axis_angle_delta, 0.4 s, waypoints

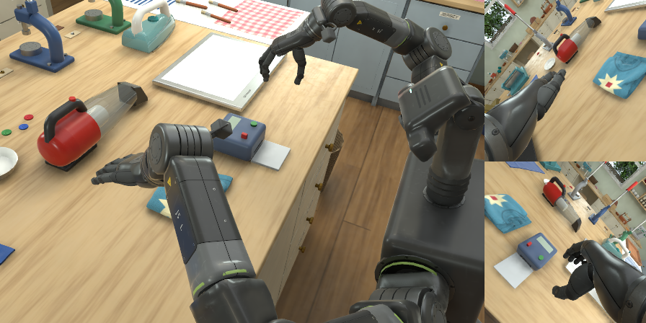R 481 -301 1072, 0 0 -100, 95 31 0, 65, tips 15 7 124, 21 87 126, 4 87 125, -12 88 122, -28 90 109. L 525 230 1071, 0 0 -100, -96 29 0, 29, tips 56 -103 74, 27 -143 97, 5 -153 102, -18 -145 97, -40 -123 85. Camera 185 659 1649, 28 -70 -66, -90 -43 7

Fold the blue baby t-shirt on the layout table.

done
